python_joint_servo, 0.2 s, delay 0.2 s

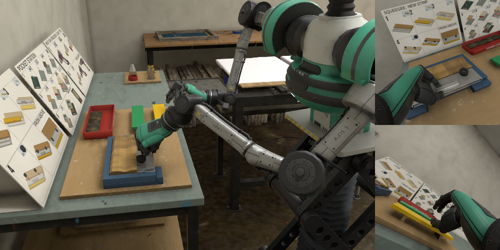R joints 23 99 -89 114 -80 -79 163, 360 -467 76, 87 -9 -48, 47 -6 88, 22, tips 15 29 124, 24 66 126, 7 65 125, -10 40 66, -22 39 60. L joints 40 6 -52 93 17 -69 60, 499 -134 65, -2 -42 -91, -99 10 -2, 1, tips 15 -35 125, 16 -57 126, 6 -45 65, -10 -43 57, -21 -41 52. Torso joints 324. Base. Camera 624 832 559, -22 -89 -40, -97 25 -1
right.servo_j([0.404, 1.719, -1.550, 1.982, -1.401, -1.387, 2.840])
right.gripper.move(0.022)
right.move_thumb(0.015, 0.029, 0.124)
right.move_index(0.024, 0.066, 0.126)
right.move_middle(0.007, 0.065, 0.125)
right.move_ring(-0.010, 0.040, 0.066)
right.move_little(-0.022, 0.039, 0.060)
left.servo_j([0.704, 0.106, -0.914, 1.620, 0.303, -1.201, 1.045])
left.gripper.move(0.001)
left.move_thumb(0.015, -0.035, 0.125)
left.move_index(0.016, -0.057, 0.126)
left.move_middle(0.006, -0.045, 0.065)
left.move_ring(-0.010, -0.043, 0.057)
left.move_little(-0.021, -0.041, 0.052)
torso.move(0.324)
base.move(0.000, 0.000, 0.000)

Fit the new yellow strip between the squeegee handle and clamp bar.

right.servo_j([0.394, 1.572, -1.554, 1.823, -1.424, -1.434, 2.856])
right.move_index(0.024, 0.065, 0.125)
right.move_little(-0.021, 0.039, 0.060)
left.servo_j([0.704, 0.107, -0.913, 1.621, 0.304, -1.203, 1.045])
left.gripper.move(0.000)
left.move_thumb(0.017, -0.043, 0.122)
left.move_index(0.017, -0.051, 0.124)
left.move_little(-0.021, -0.041, 0.053)
